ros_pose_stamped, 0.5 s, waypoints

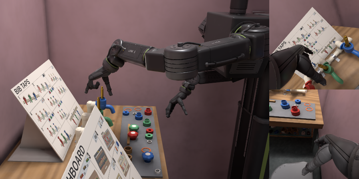R 207 -198 -25, -3 54 -84, 84 -44 -31, 81, tips 13 -10 103, 18 89 104, 3 90 105, -11 90 102, -24 88 86. L 599 40 186, 0 0 -100, -97 26 0, 60, tips 12 10 103, 13 -89 104, 5 -37 63, -8 -34 55, -18 -32 50. Camera 573 1100 570, -11 -94 -33, -99 10 3
right_pose: {position: {x: 0.2072, y: -0.1978, z: -0.0246}, orientation: {x: -0.841, y: -0.462, z: -0.123, w: 0.253}}
right_gripper: {position: 0.0806}
right_thumb: {thumb_x: 0.0126, thumb_y: -0.0104, thumb_z: 0.1033}
right_index: {index_x: 0.0177, index_y: 0.0890, index_z: 0.1043}
right_middle: {middle_x: 0.0033, middle_y: 0.0896, middle_z: 0.1053}
right_ring: {ring_x: -0.0105, ring_y: 0.0899, ring_z: 0.1022}
right_little: {little_x: -0.0237, little_y: 0.0878, little_z: 0.0858}
left_pose: {position: {x: 0.5986, y: 0.0398, z: 0.1864}, orientation: {x: -0.608, y: 0.794, z: -0.002, w: 0.000}}
left_gripper: {position: 0.0605}
left_thumb: {thumb_x: 0.0125, thumb_y: 0.0101, thumb_z: 0.1033}
left_index: {index_x: 0.0132, index_y: -0.0890, index_z: 0.1038}
left_middle: {middle_x: 0.0051, middle_y: -0.0368, middle_z: 0.0629}
left_ring: {ring_x: -0.0081, ring_y: -0.0343, ring_z: 0.0550}
left_little: {little_x: -0.0178, little_y: -0.0325, little_z: 0.0498}

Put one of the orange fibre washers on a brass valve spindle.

right_pose: {position: {x: 0.2069, y: -0.1971, z: -0.0244}, orientation: {x: -0.841, y: -0.463, z: -0.123, w: 0.253}}
left_pose: {position: {x: 0.5637, y: 0.0697, z: 0.1788}, orientation: {x: -0.554, y: 0.833, z: -0.001, w: 0.000}}
left_gripper: {position: 0.0355}
left_thumb: {thumb_x: 0.0126, thumb_y: -0.0071, thumb_z: 0.0932}
left_index: {index_x: 0.0124, index_y: -0.0685, index_z: 0.0920}
left_middle: {middle_x: 0.0050, middle_y: -0.0369, middle_z: 0.0621}
left_little: {little_x: -0.0176, little_y: -0.0325, little_z: 0.0498}
